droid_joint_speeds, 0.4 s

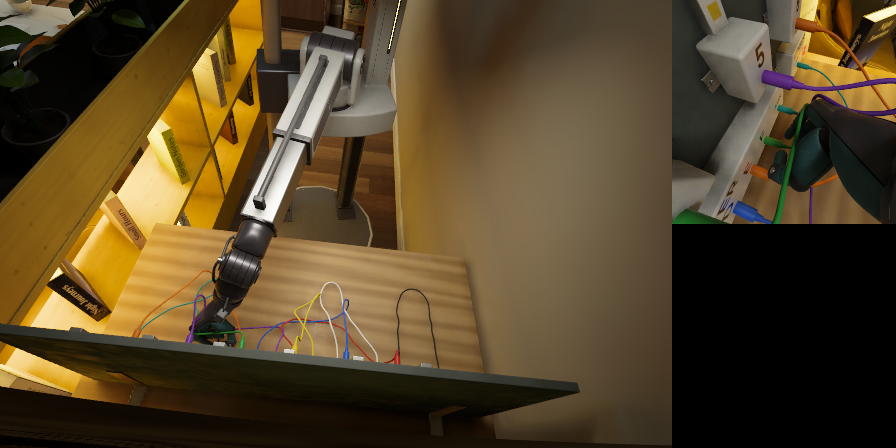R joints 23 80 201 -18 -53 101, 769 -329 72, 54 18 -82, -19 -92 -33, 6, tips 18 30 104, 18 65 105, 6 37 87, -8 31 78, -18 32 70. Torso joints 705. Base. Camera 1011 -161 899, -57 15 -81, 12 99 9

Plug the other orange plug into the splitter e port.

[0.01, 0.00, 0.005, 0.01, 0.01, -0.01, 1.00, 0.000, 0.015, -0.005, 0.004, -0.014, -0.006, 0.001, -0.006, -0.013, 0.000, -0.003, -0.011, 0.003, -0.004, -0.010, 0.000, 0.000, 0.000, 0.000]
